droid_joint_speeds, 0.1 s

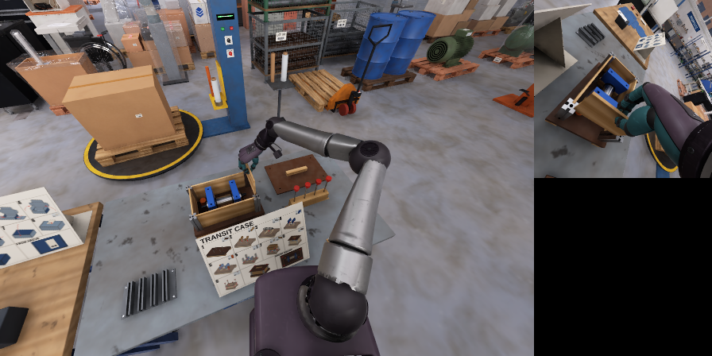R joints 26 72 71 73 -28 62 -82, 584 201 1072, 9 7 -99, -32 95 4, 1, tips 16 36 124, 24 53 125, 7 52 125, -10 43 55, -22 42 51. Torso joints 820. Base. Camera 20 149 1701, 63 -4 -77, -6 -100 0

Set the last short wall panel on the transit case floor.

[-0.03, 0.10, -0.07, 0.01, -0.05, -0.10, -0.05, 1.00, 0.000, 0.000, 0.000, 0.000, 0.000, 0.000, 0.000, 0.000, 0.000, 0.000, 0.000, 0.000, 0.000, 0.000, 0.000, -0.001, 0.000, 0.000, 0.00]
